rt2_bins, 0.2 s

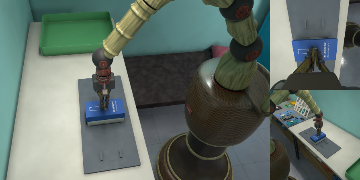R 626 -43 98, 0 0 -100, -100 3 0, 2. Camera 710 718 1003, -20 -66 -72, -97 22 6

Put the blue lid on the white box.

0 128 128 124 128 128 128 254
